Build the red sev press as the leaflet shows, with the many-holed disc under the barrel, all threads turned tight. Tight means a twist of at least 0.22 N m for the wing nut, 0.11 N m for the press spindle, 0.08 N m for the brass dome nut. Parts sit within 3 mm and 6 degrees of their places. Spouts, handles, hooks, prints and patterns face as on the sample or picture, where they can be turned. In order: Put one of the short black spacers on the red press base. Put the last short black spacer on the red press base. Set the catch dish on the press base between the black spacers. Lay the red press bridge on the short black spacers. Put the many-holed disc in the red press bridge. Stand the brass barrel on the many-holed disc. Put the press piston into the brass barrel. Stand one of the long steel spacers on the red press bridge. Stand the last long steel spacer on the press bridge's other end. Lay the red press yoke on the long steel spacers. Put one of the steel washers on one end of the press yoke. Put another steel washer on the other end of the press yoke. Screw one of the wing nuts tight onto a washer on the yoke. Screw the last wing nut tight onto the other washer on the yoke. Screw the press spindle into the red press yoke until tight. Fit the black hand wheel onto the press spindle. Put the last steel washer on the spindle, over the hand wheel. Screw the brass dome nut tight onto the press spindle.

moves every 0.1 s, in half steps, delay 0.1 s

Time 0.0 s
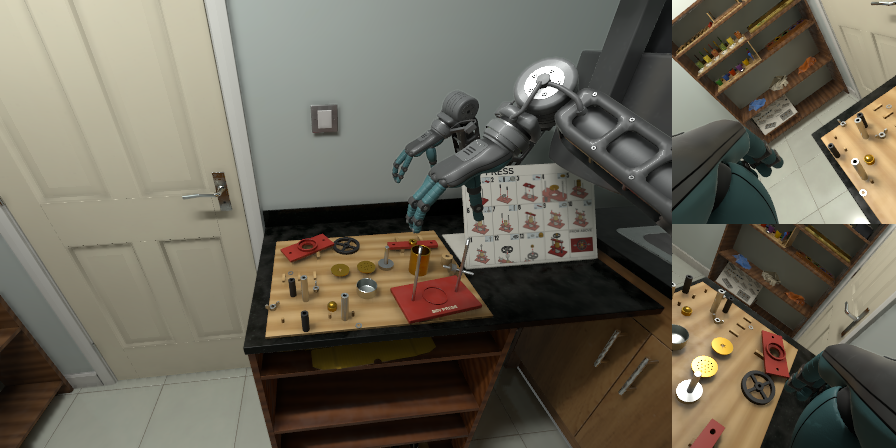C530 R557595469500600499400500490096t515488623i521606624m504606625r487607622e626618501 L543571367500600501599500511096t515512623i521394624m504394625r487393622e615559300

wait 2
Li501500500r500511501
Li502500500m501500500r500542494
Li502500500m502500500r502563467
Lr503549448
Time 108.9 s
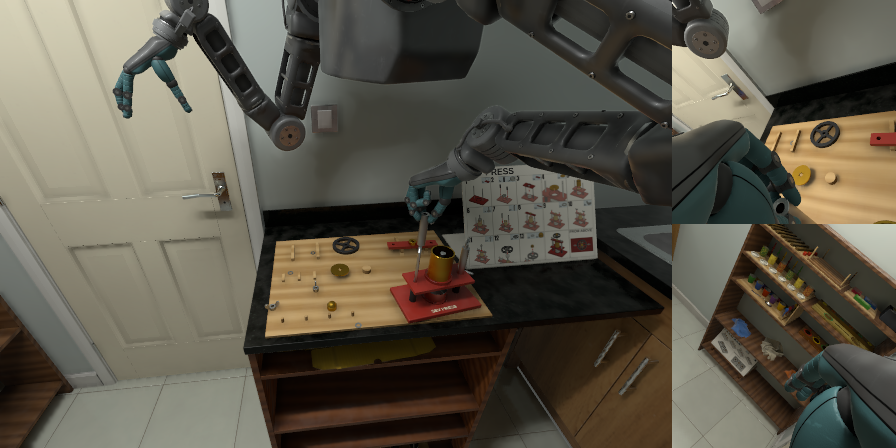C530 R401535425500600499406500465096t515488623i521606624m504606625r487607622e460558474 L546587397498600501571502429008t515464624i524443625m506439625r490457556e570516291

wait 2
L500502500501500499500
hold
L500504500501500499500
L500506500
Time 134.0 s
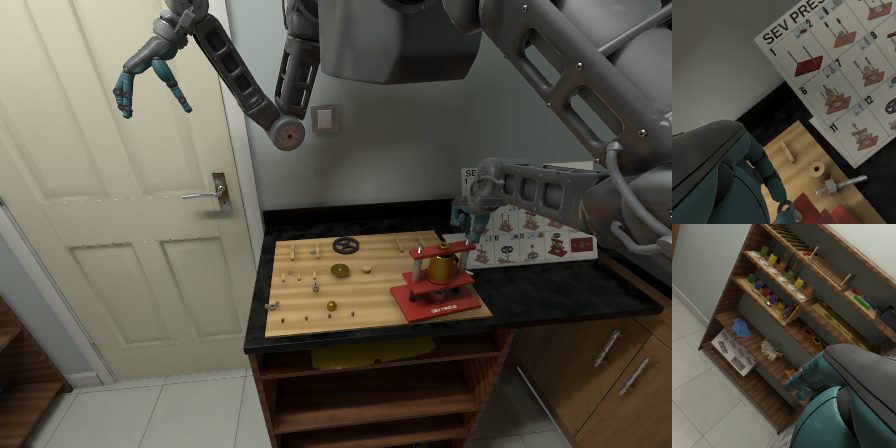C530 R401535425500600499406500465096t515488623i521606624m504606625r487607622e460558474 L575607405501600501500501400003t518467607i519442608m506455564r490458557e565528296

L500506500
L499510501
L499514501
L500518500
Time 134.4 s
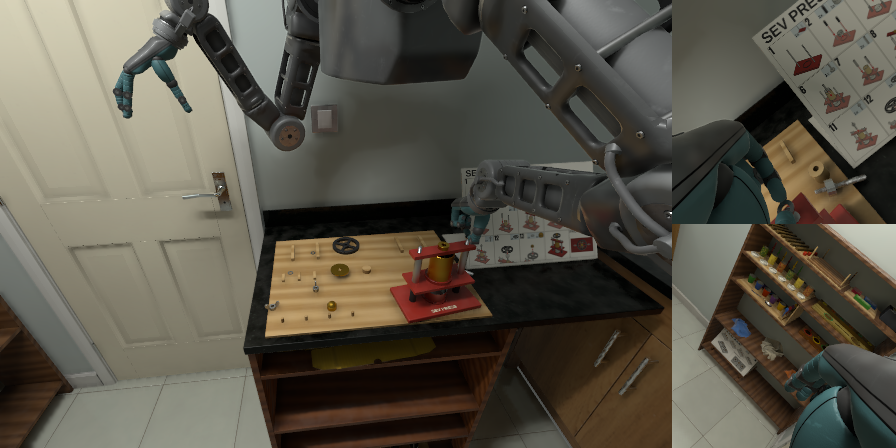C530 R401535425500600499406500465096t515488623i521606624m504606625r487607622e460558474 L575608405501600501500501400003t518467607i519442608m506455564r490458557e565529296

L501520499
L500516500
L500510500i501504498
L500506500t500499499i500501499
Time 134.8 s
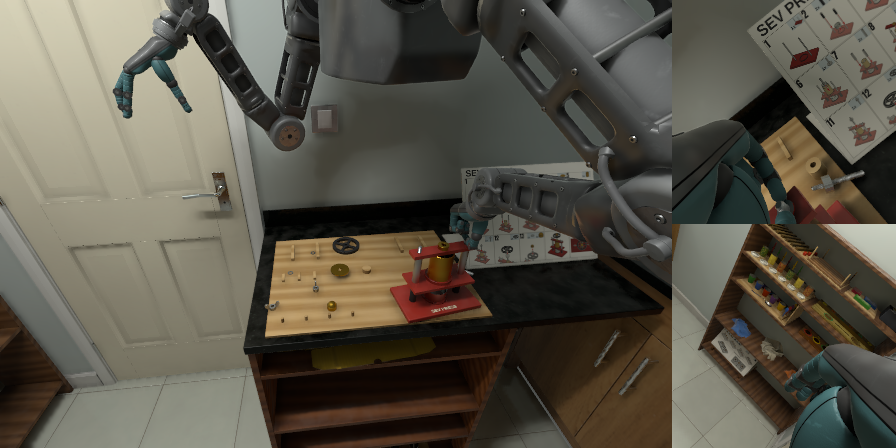C530 R401535425500600499406500465096t515488623i521606624m504606625r487607622e460558474 L575612405501600501500501400003t517467607i519442608m506455564r490458557e564530297

Lt500501500i500499500
Lt500504500i499497500
Lt500506500i499495500
Lt500506501i499491500m500501504r500501504
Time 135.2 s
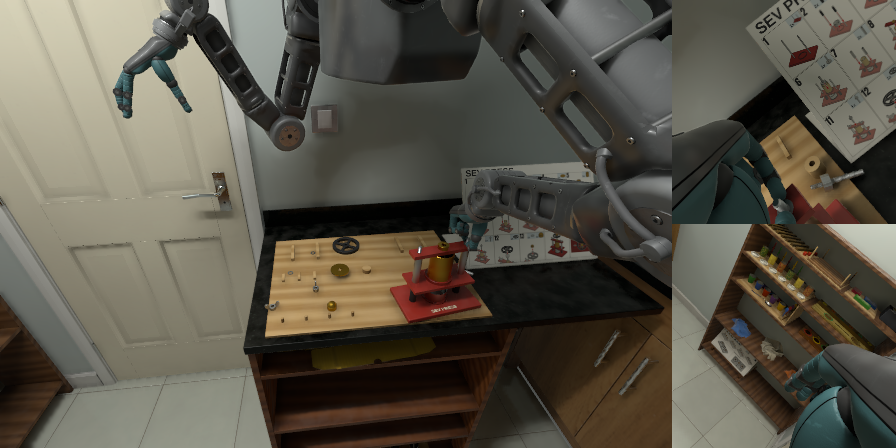C530 R401535425500600499406500465096t515488623i521606624m504606625r487607622e460558474 L575612405501600501500501400007t517470607i518440608m506455564r490458557e564530297

Lt500502500m500500506r500501505
Lm500500506r500501505
Lt500499499i500499500m500500506r500501505
Li500501500r500501504
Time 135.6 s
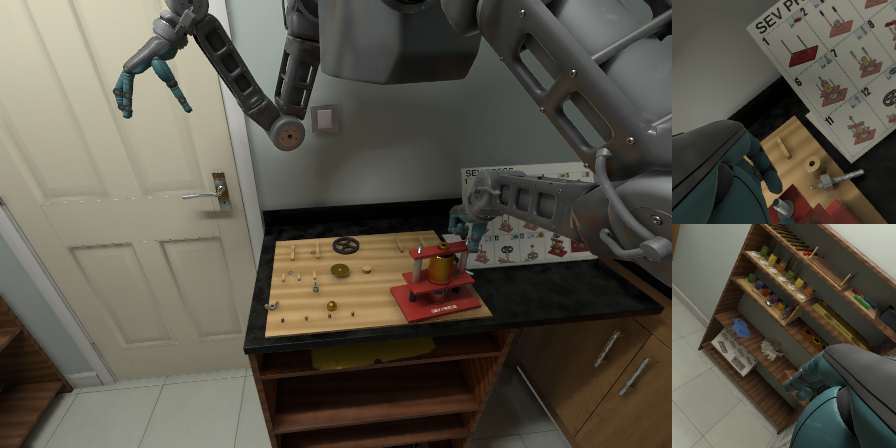C530 R401535425500600499406500465096t515488623i521606624m504606625r487607622e460558474 L575612405501600501500501400014t517473607i517432608m506456570r490459562e564530297

hold
Lm500500501
Lr500500501
L500498500t500502500i500499500
L496486501
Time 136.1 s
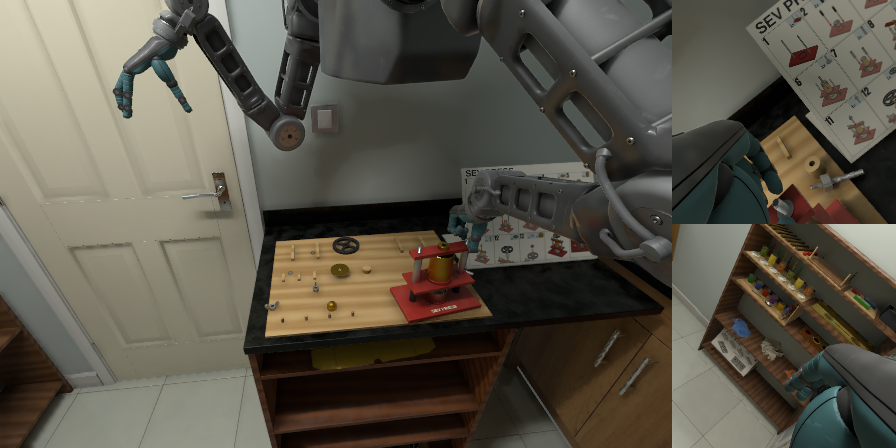C530 R401535425500600499406500465096t515488623i521606624m504606625r487607622e460558474 L575612405501600501500501400013t517473606i517433608m506456574r490460566e564530297

L487474504499498501500
L457470509499496501500
L426476516500494500500
L397488523500494500500
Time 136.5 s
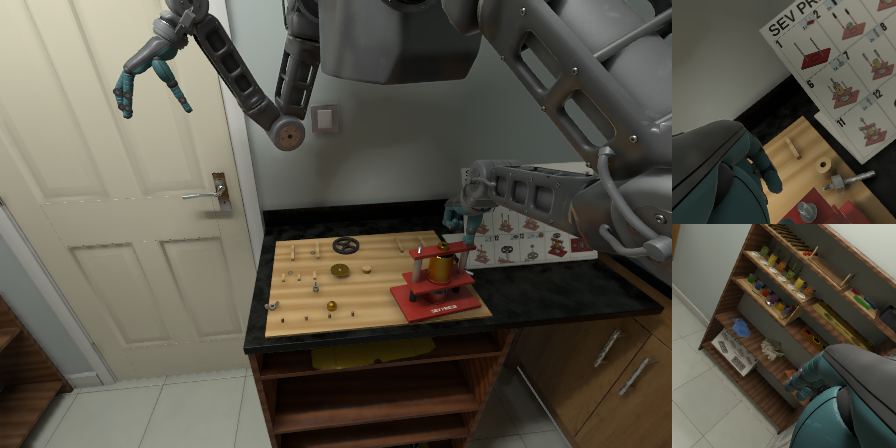C530 R402535425500600499406500465096t515488623i521606624m504606625r487607622e460558474 L567607406500600501503501400015t517474606i517432608m506456574r490460566e563531297

L388498525500494500500
L385508525500492500500
L387518524500492500500e438546521
L390530524500492500500
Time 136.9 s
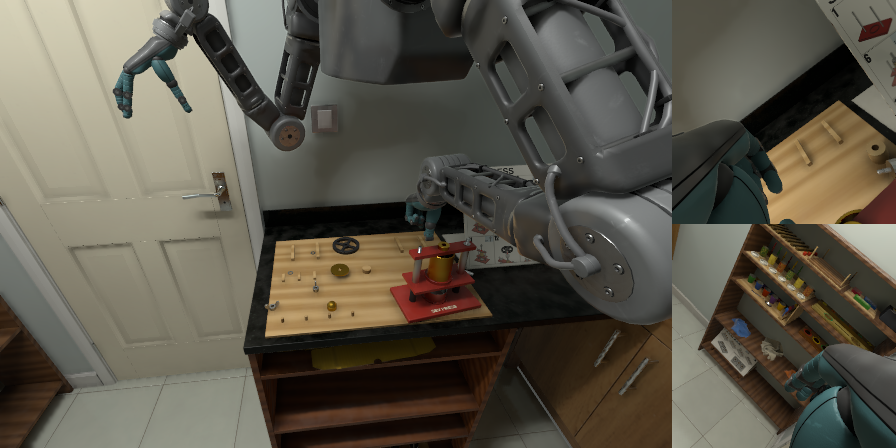C530 R402535425500600500406500465096t515488623i521606624m504606625r487607622e460558474 L544609412501600500508500400015t517474606i517432608m506456574r490460566e553539300

L390540524500494500500
L394546523500494500500
L394548523500492500500
L394548523500492500500
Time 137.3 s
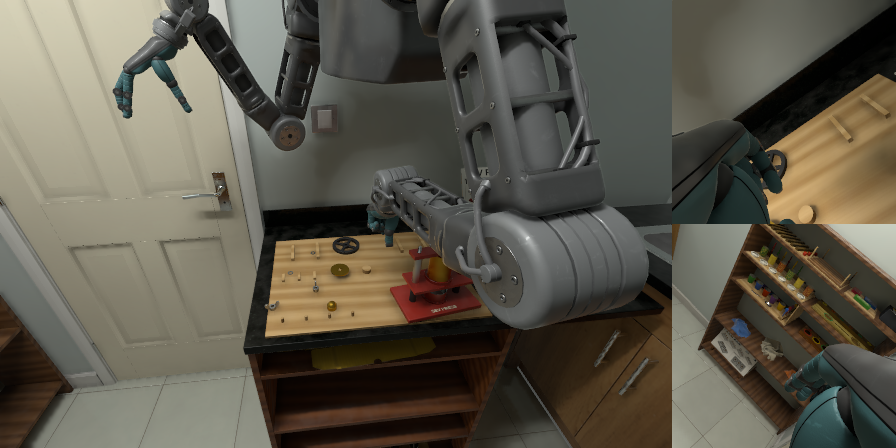C530 R401535425500600500406500465096t515488623i521606624m504606625r487607622e460558474 L522618416501600500513500401015t517474606i517432608m506456574r490460566e539548306

L393546524500492500500
L391546523500492500500
L394548523500492500500
L395548521501494501500
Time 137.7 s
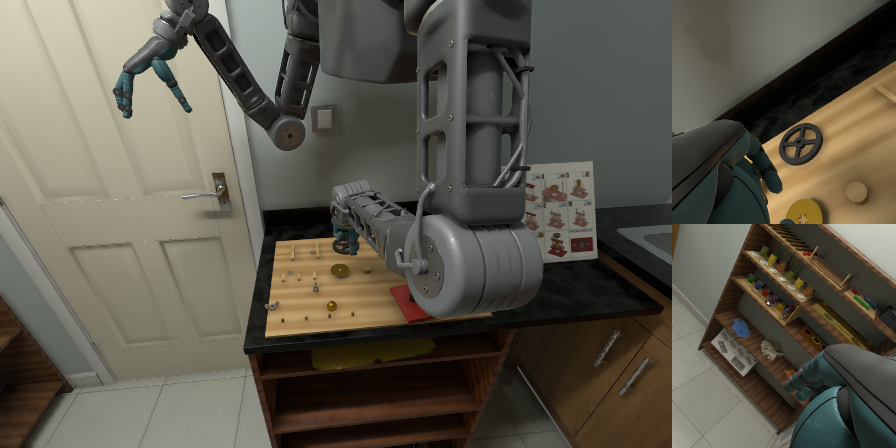C530 R401535425500600500406500465096t515488623i521606624m504606625r487607622e460558474 L500628421501600499519499402015t517474606i517432608m506456574r490460566e526553315

L394546523501494501500
L394546523500492500500
L394546523500492500500
L395546521500494500500e426502553
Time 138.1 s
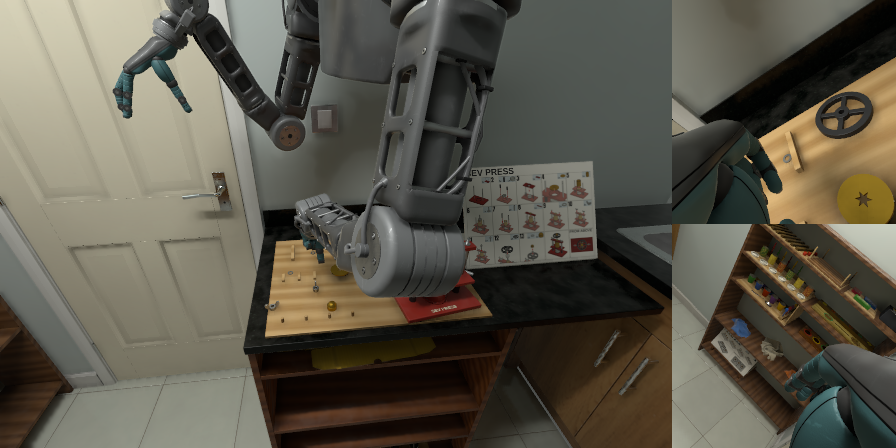C530 R401535425500600500406500465096t515488623i521606624m504606625r487607622e460558474 L478637426501600499524499403015t517474606i517432608m506456574r490460566e512556324

L400544520500494500500e428498554
L421534517500494500500e445496547
L448524511e467498532
L477512504e485498516
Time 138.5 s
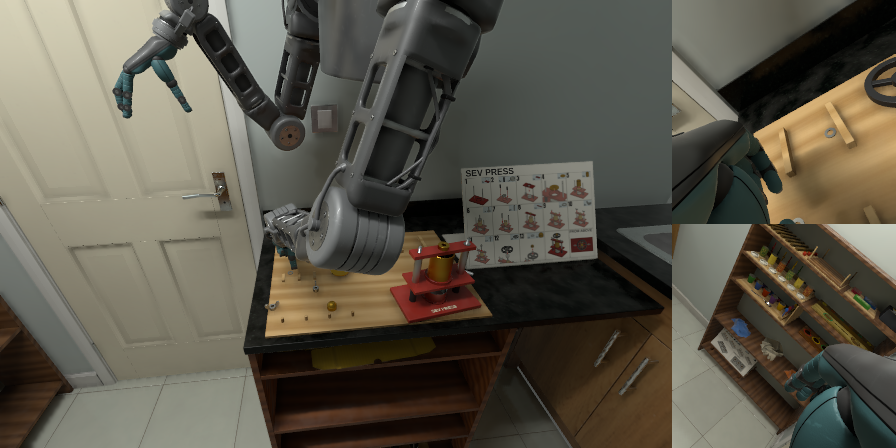C530 R401535425500600500406500465096t515488623i521606624m504606625r487607622e460558474 L461644429501600499527499404015t517474606i517432608m506456574r490460566e501555334

L491504502e496500504
hold
hold
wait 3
L500506500
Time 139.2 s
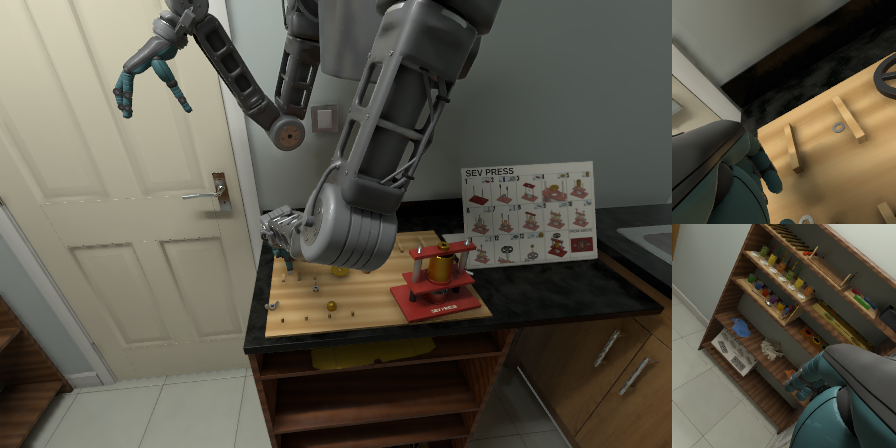C530 R401535425500600499406500465096t515488623i521606624m504606625r487607622e460558474 L460645429500600499527499404015t517474606i517432608m506456574r490460566e500555334

L500514500
L500526500
L500534500
L500538500
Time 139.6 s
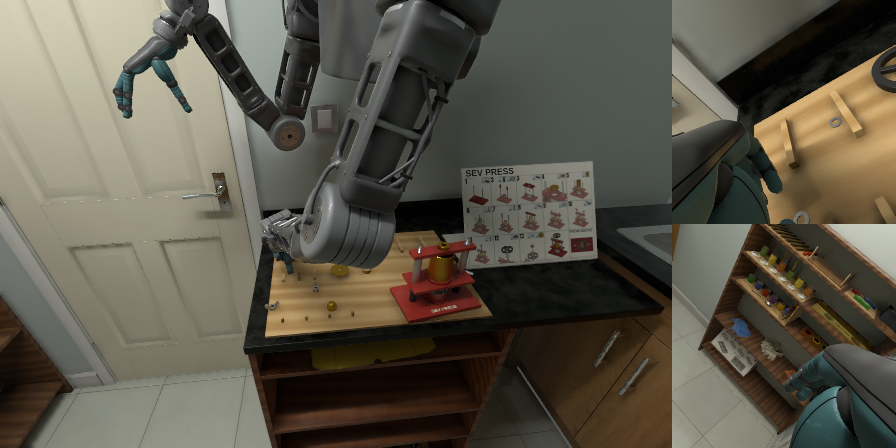C530 R401535425500600499406500465096t515488623i521606624m504606625r487607622e460558474 L460650429500600499527499404015t517474606i517432608m506456574r490460566e500556337

L500534500
L500524500
L500514500
hold
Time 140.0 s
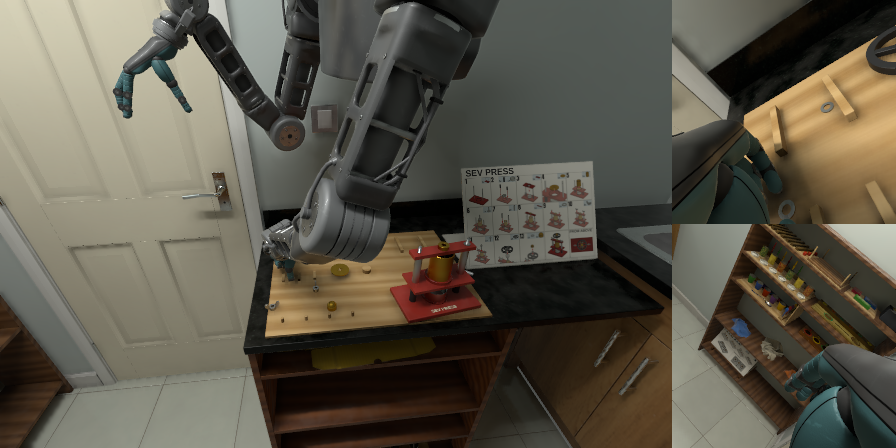C530 R401535425500600499406500465096t515488623i521606624m504606625r487607622e460558474 L460655429500600499527499404015t517474606i517432608m506456574r490460566e499556340

hold
Lt500495500i500505500
hold
Li500505500
Lt500498500i501505500
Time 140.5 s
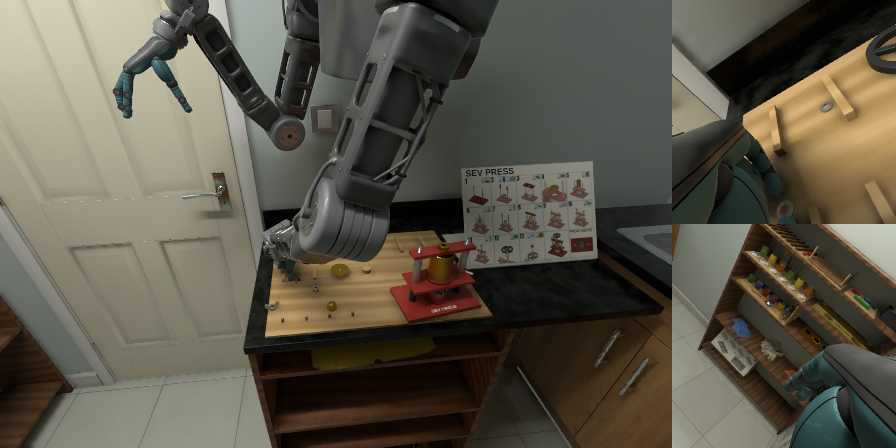C530 R401535425500600499406500465096t515488623i521606624m504606625r487607622e460558474 L460655429500600499527499404009t517470606i518437608m506456574r490460566e499556340

Lt500498500i501505500
Lt500498500i501505500
Lt500497500i500505500
Lt500497500i500505500
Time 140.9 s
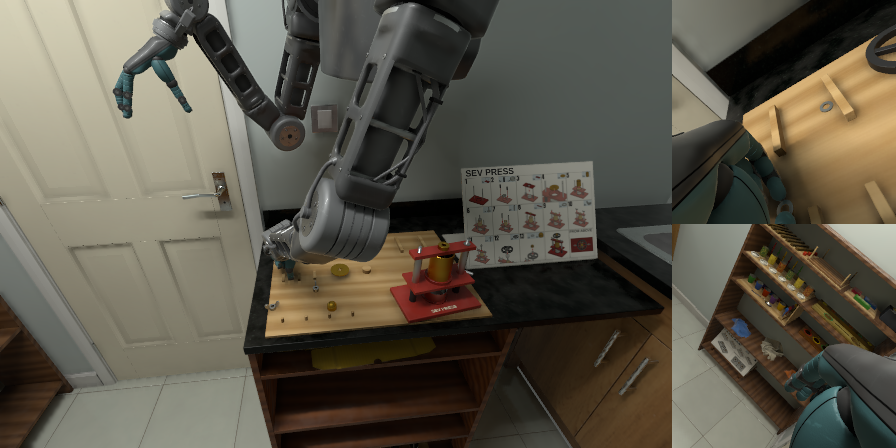C530 R401535425500600499406500465096t515488623i521606624m504606625r487607622e460558474 L460655429500600499527499404004t517468606i519442608m506456574r490460566e499556340

Lt500500499i500501499
L500502497t501497498i501503498m500500498r500500498
Li501503497m500500497r500500497
Lt501496498i501504498m500500497r500500497
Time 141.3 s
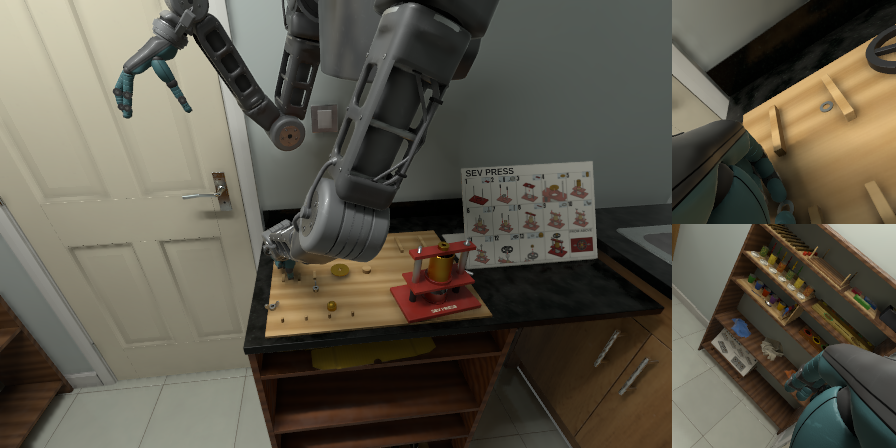C530 R401535425500600499406500465096t515488623i521606624m504606625r487607622e460558474 L460655429500600499527499404003t518467606i519442608m506456572r490460564e499556340

Lt500496498m500500497r500500497
Lt500497498m500500497r500500497
Lm500500497r500500497
hold
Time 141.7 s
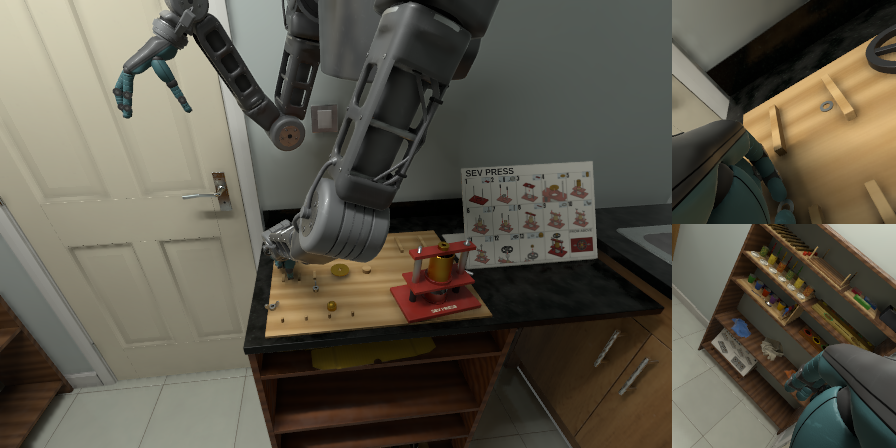C530 R401535425500600499406500465096t515488623i521606624m504606625r487607622e460558474 L460655429500600499527499404003t518467606i519442608m506456568r490460561e499556340

L500498500i500505498m500500497r500499498
L500496500
L500490500
L500482500m500499499r500499498
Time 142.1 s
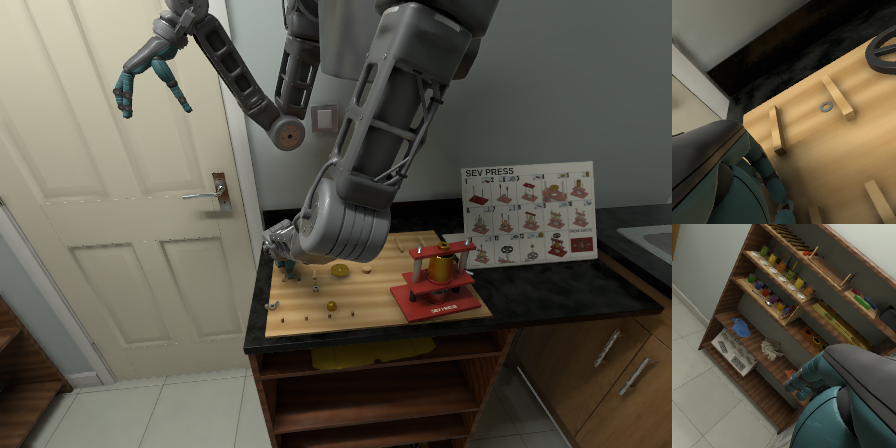C530 R401535425500600499406500465096t515488623i521606624m504606625r487607622e460558474 L460654429500600499527499404003t518467606i518442609m506456565r490459559e499556339

L503468500
L510456496
L533444486
L561440475
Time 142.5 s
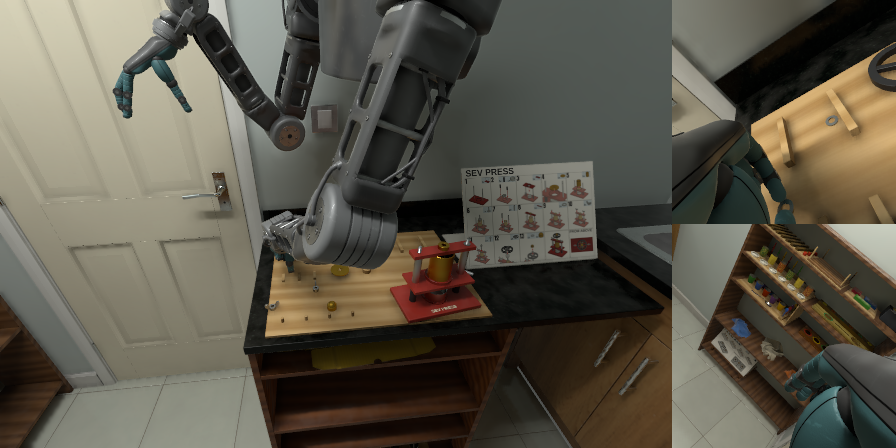C530 R401535425500600499406500465096t515488623i521606624m504606625r487607622e460558474 L463646428500600499527499404003t518467606i518442609m506455565r490458557e502556333

L583444466
L597450464
L600452461
L601454460500500500500
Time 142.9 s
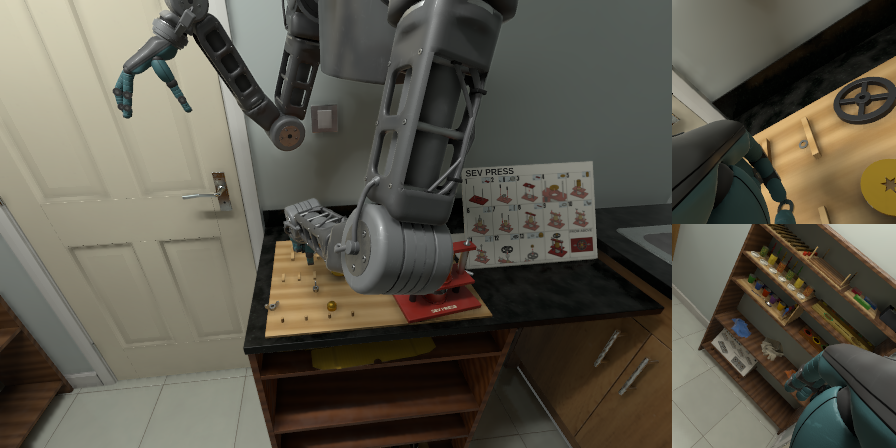C530 R401535425500600499406500465096t515488623i521606624m504606625r487607622e460558474 L482635421501600500527500404003t518467606i518442609m506455565r490458557e517555319

L600454461
L601454463
L600452461
L600454461
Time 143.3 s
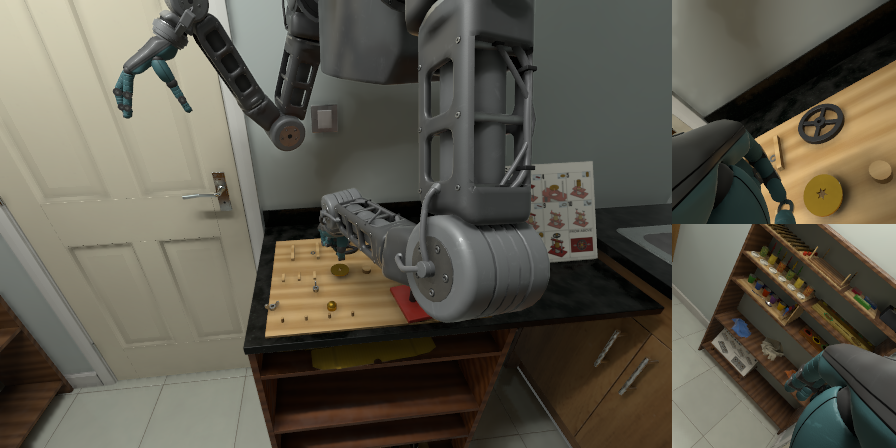C530 R401535425500600499406500465096t515488623i521606624m504606625r487607622e460558474 L502625413500600500527500404003t518467606i518442609m506455565r490458557e534550308

L601454460
L601454460
L600452461i501506497
L600454461
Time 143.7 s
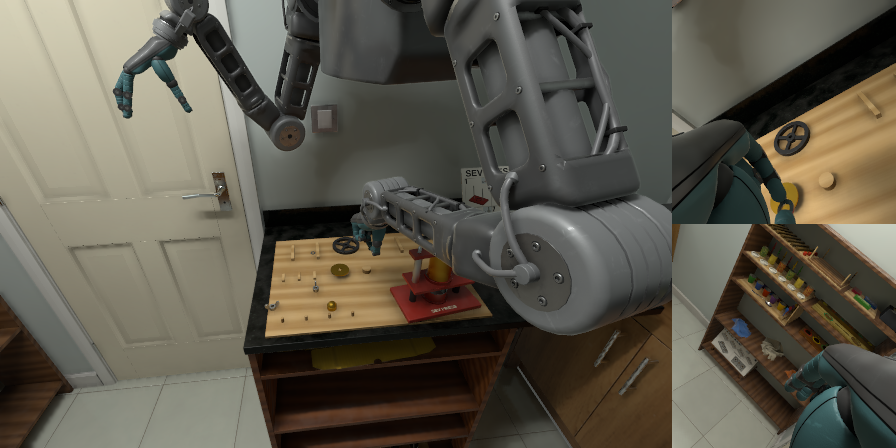C530 R401535425500600499406500465096t515488623i521606624m504606625r487607622e460558474 L523615405501600500527500404003t518467606i518442609m506455565r490458557e549539298

L600456461
L595462463
L574474471
L551488481
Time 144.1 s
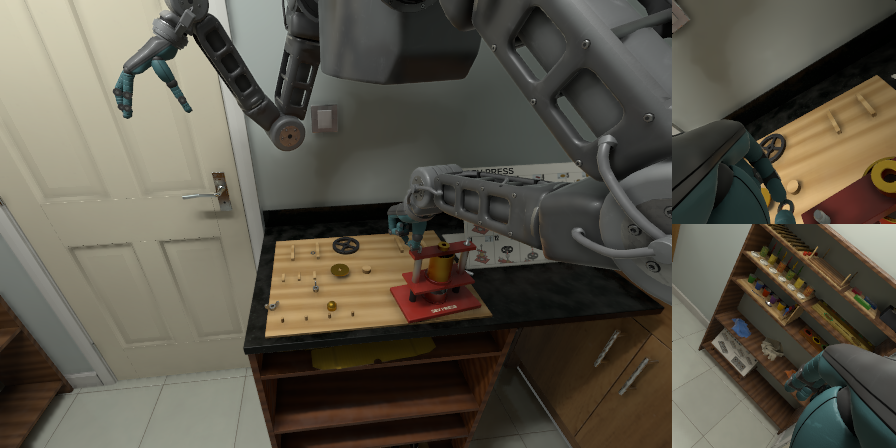C530 R402535425500600499406500465096t515488623i521606624m504606625r487607622e460558474 L542607398501600501527500404003t518467606i518442609m506455565r490458557e561526292

L525496491
L510500496
hold
hold
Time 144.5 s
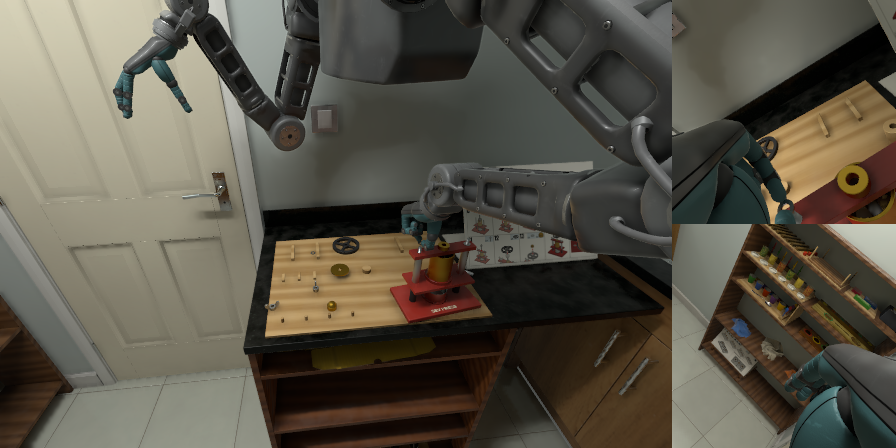C530 R401535425500600499406500465096t515488623i521606624m504606625r487607622e460558474 L545607397501600501527500404003t518467606i518442609m506455565r490458557e562523291

hold
Lt499498499
hold
hold
hold
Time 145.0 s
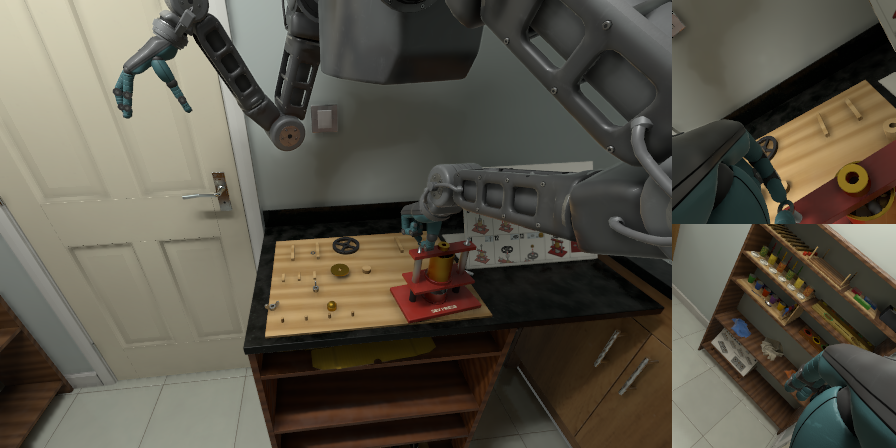C530 R401535425500600499406500465096t515488623i521606624m504606625r487607622e460558474 L545607397501600500527500404003t517467607i518442608m506455565r490458557e562523291

L499502501
L499504501
L499506501
L500510500
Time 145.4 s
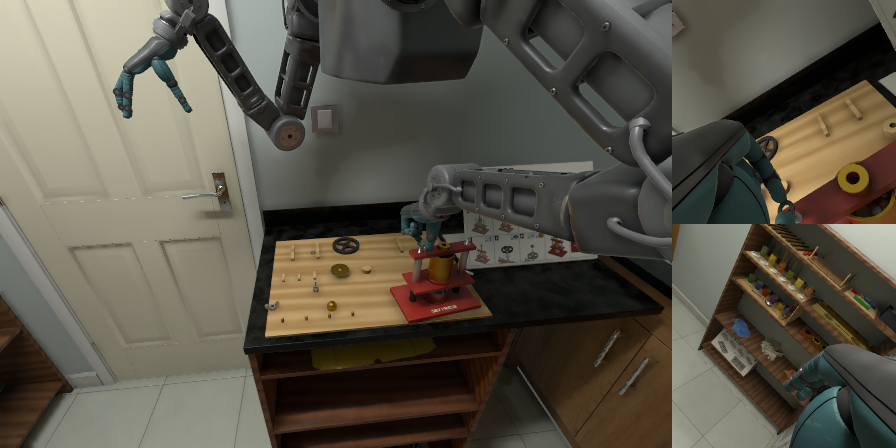C530 R401535425500600499406500465096t515488623i521606624m504606625r487607622e460558474 L545607397501600500527500404003t517467607i518442608m506455565r490458557e562524291

L500516500e493508501
L500520500e494508503
L500520500e496508504
L501516499e498506504
